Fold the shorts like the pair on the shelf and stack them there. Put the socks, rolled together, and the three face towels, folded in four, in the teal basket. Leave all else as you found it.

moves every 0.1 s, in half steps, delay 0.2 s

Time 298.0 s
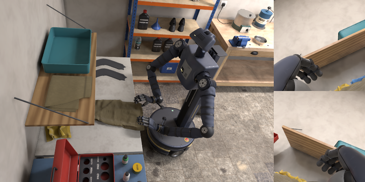C548 R544843522417533455466406494057t515509625i521582626m504579625r488579622l473585610e573829621 L548843483408533520534594504053t516490624i521421625m504421625r488421622l473423609e658804447

R500506500t500504500i500495500m500495500r500495500l500497500 L502504500t500495500i500505500m500505500r500505500l500504500
R500504500t500504500i500494500m500495500r500495500l500496500 L502506500t500495500i500505500m500505500r500505500l500505500
R502504500t500505500i500494500m500495500r500495500l500496500 L500506500t500495500i500505500m500505500r500505500l500505500
R502506500t500505500i500494500m500495500r500495500 L500506500t500495500i500505500m500505500r500505500l500505500
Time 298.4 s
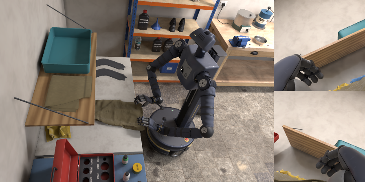C548 R544844522417533455466406495046t515513625i521577626m504572625r488573622l473582610e574829621 L549844484408533520534594504042t515484624i521428625m504427625r488427622l472428609e658805447

R500506500t500505500i500494500m500495500r500495500l500496500 L502506500t500495500i500505500m500505500r500505500l500505500
R500506500t500505500i500494500m500495500r500495500 L502506502t500495500i500505500m500505500r500505500l500505500
R502506500t499505500i500494500m500495500r500495500l500496500 L500504502t500495500i500505500m500505500r500505500l500506500
R502506500t499506500i500494500m500495500r500495500l500496500 L500504502t500495500i500505500m500505500r500505500l500506500
